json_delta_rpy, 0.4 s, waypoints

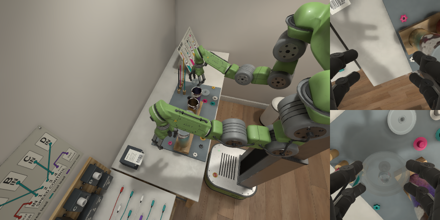R 495 -316 179, 2 0 -100, -85 53 -2, 59, tips 19 -38 146, 18 37 146, -18 36 146, -18 -37 146. L 529 268 292, 0 0 -100, -46 -89 0, 76, tips 18 46 146, 18 -46 147, -18 -46 146, -18 46 147. Base. Camera 359 564 1022, 27 -52 -81, -93 -35 -8

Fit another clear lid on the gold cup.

{"right": {"position": {"x": -3.6, "y": 75.4, "z": 90.9}, "rotation": {"roll": 0.4, "pitch": 0.8, "yaw": 10.4}, "grip": 0.35, "thumb": {"thumb_x": -0.5, "thumb_y": 17.4, "thumb_z": -3.5}, "index": {"index_x": 0.0, "index_y": -24.9, "index_z": -5.7}, "middle": {"middle_x": 0.0, "middle_y": -25.7, "middle_z": -5.8}, "ring": {"ring_x": 0.0, "ring_y": 25.7, "ring_z": -5.7}}, "left": {"position": {"x": -0.2, "y": -0.2, "z": 0.4}, "rotation": {"roll": 0.0, "pitch": -0.1, "yaw": 0.0}, "thumb": {"thumb_x": 0.0, "thumb_y": 0.8, "thumb_z": -0.5}, "index": {"index_x": 0.0, "index_y": -0.3, "index_z": 0.0}, "middle": {"middle_x": 0.0, "middle_y": -0.3, "middle_z": 0.0}, "ring": {"ring_x": 0.0, "ring_y": 0.9, "ring_z": -0.1}}, "base": {"forward": 0.1, "left": 0.0, "turn_left": 0.0}}
